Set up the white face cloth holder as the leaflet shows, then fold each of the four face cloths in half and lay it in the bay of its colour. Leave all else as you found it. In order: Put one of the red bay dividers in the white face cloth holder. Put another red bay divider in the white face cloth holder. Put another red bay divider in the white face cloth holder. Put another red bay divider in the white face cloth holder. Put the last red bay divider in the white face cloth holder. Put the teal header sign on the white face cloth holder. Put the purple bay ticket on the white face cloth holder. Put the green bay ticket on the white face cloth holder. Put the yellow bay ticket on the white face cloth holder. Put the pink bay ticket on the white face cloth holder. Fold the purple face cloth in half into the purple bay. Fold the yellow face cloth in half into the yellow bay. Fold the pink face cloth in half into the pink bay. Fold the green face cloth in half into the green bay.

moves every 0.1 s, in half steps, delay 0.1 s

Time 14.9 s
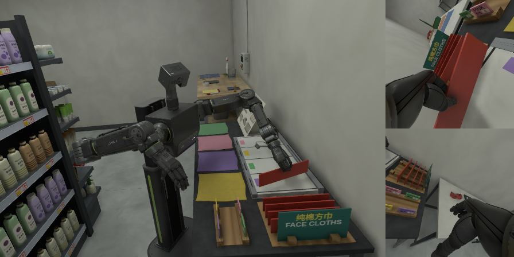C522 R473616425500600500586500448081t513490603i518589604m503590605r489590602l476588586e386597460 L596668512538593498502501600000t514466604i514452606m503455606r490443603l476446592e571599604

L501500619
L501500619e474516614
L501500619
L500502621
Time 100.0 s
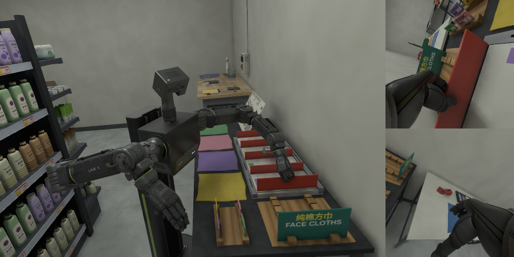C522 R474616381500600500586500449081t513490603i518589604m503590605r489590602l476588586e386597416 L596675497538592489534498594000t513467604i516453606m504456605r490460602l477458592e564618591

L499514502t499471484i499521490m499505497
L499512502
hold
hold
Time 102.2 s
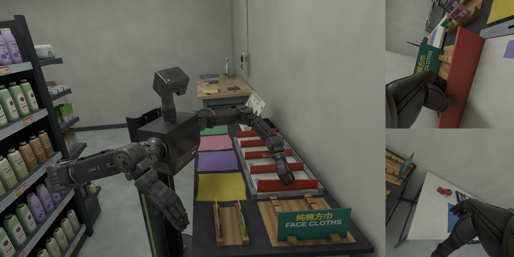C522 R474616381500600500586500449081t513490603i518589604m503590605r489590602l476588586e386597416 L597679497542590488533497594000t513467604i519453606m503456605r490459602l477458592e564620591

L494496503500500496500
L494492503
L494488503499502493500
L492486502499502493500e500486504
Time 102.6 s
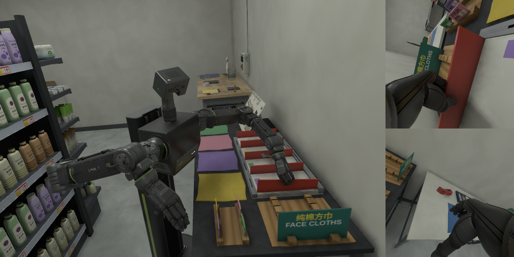C522 R474616381500600500586500449081t513490603i518589604m503590605r489590602l476588586e386597416 L597679497543589488533497594000t513467604i519453606m503456605r490459602l477458592e564620591

L495486502499502493500e500486504
L495486502499500493500e500492500
L495488502
L496490503500500496500
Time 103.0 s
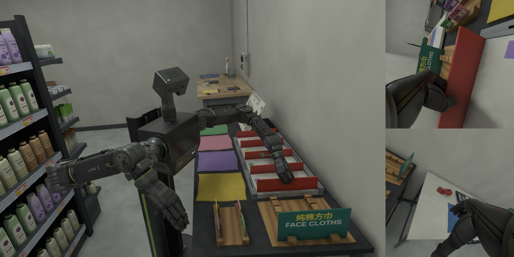C522 R473616381500600500586500449081t513490603i518589604m503590605r489590602l476588586e386597416 L596677497547588488533496594000t513467604i519453606m503456605r490459602l477458592e564619592

hold
hold
hold
L499496502498498499500
L499496502496496500500t499472484i497520490r501506497
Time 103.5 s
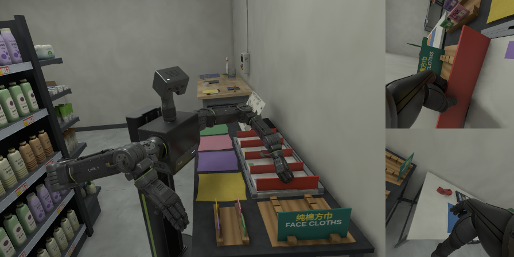C522 R473616381500600500586500449081t513490603i518589604m503590605r489590602l476588586e386596416 L596676497548587488533495594000t513467604i519453606m503455606r490458603l477458592e563618592

L499494502493494501500
L499494502492492502500
L499494502492492502500
hold
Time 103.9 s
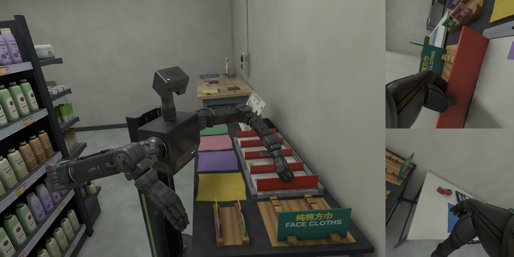C522 R473616381500600500586500449081t513490603i518589604m503590605r489590602l476588586e386596416 L596675497548587487530498595000t512467604i517453606m503455606r490458603l477458592e563618593

L499496502496496500500t500472485i498521489r501506497
hold
hold
Li497520490
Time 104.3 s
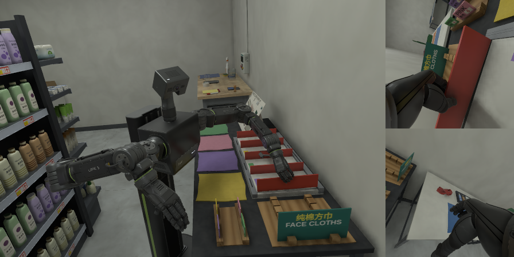C522 R473616381500600500586500449081t513490603i518589604m503590605r489590602l476588586e386596416 L596675497548587486527501596000t512467604i519454606m503455605r490458603l477458592e562619594

hold
hold
L499500502498498504500
L500500500499496506500
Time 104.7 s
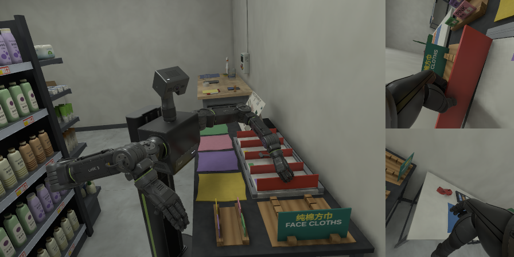C522 R474616381500600500586500449081t513490603i518589604m503590605r489590602l476588586e386596416 L596675497548587486527501596000t512467604i519454606m503455605r489458603l477458592e562619594

hold
hold
hold
hold
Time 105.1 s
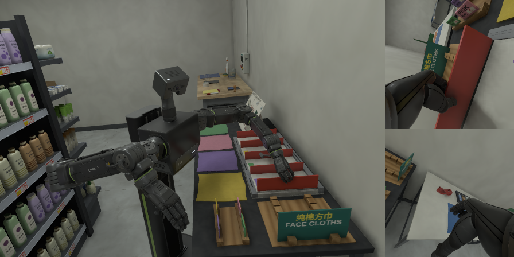C522 R474616381500600500586500449081t513490603i518589604m503590605r489590602l476588586e386596416 L596675497546588486526502597000t512467604i519454606m503455605r489458603l477458592e563619594

hold
hold
L497500501
hold
hold
L497498501r501507496
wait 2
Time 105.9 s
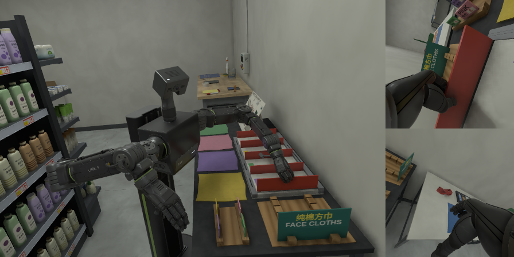C522 R473616381500600500586500449081t513490603i518589604m503590605r489590602l476588586e386596416 L596675497546588486526502597000t512467604i519454606m503456605r489458602l477458592e563619594

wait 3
L498500504
L498502504
L498504504
L499504502
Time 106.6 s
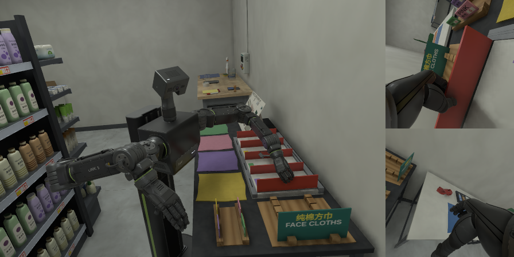C522 R473616381500600500586500449081t513490603i518589604m503590605r489590602l476588586e386596416 L596676497546588486526502597000t512467604i519454606m503456605r489459602l477458592e563619594

L499508502
L499510502
L499510502
L497508501
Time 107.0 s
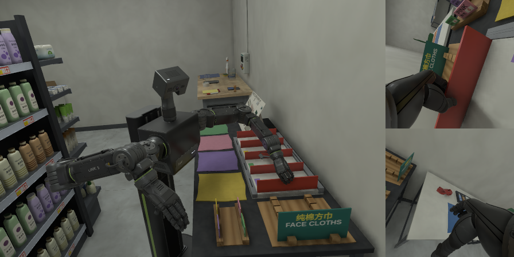C522 R473616381500600500586500449081t513490603i518589604m503590605r489590602l476588586e386596416 L596677497546588486526502597000t512467604i519454606m503456605r489459602l477458592e563620594

hold
hold
Lm500505498r502508496
L499498502
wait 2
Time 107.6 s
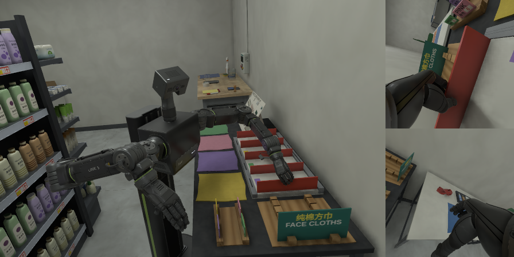C522 R473616381500600500586500449081t513490603i518589604m503590605r489590602l476588586e386596416 L596678497546588486526502597000t512467604i519454606m503456606r489459602l477458592e563620593

L499502502500498500500
L499506502
L499510502
L499510502
L499510502
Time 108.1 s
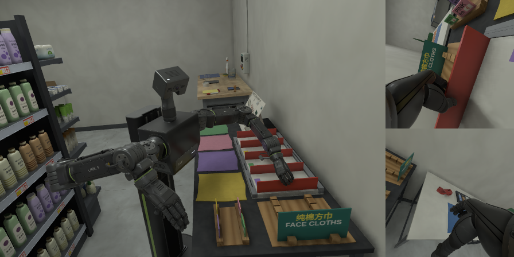C522 R473616381500600500586500449081t513490603i518589604m503590605r489590602l476588586e386596416 L596679497546588486525502597000t512468604i519454606m503456606r489459602l477458592e563621593

L499510502
L499510502
L499510502
hold
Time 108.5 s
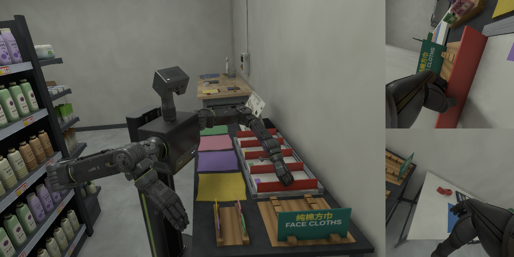C522 R473616381500600500586500449081t513490603i518589604m503590605r489590602l476588586e386596416 L596681497546588486525502597000t512468604i519454606m503456606r489459602l477458592e563621593

L497504501
hold
hold
L499502502
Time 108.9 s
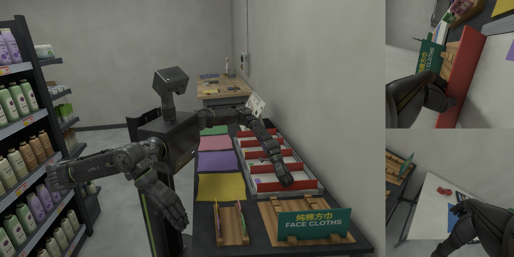C522 R473616381500600500586500449081t513490603i518589604m503590605r489590602l476588586e386596416 L596682497546588486525502597000t512468604i519454606m503456606r489459602l477458592e563622593

hold
Lt500485494i498511496m501502499r502504498
Lt501500500i500501500m500501500r500501500
Lt500501500i500499500m500499500r500499500l500499500
Lt500501500i501498500m500498500r499498500l500498500
Lt500501500i500498500m500497500r500497500l500497500
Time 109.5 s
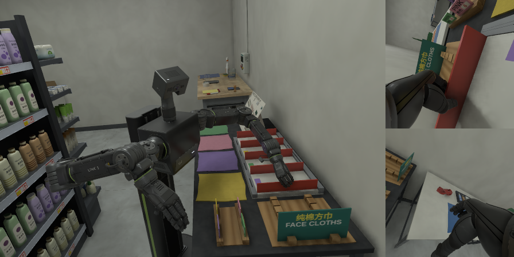C522 R473616381500600500586500449081t513490603i518589604m503590605r489590602l476588586e386596416 L596682497546588486525502597004t512470605i518453606m503455606r489458602l477458592e563622593

Lt500502500i500497500m500497500r500497500l500496500
Lt500506500i500494500m500492500r501493499l501491500
Lt500504500i500496500m500494500l500491500
Lr500492500l500494500
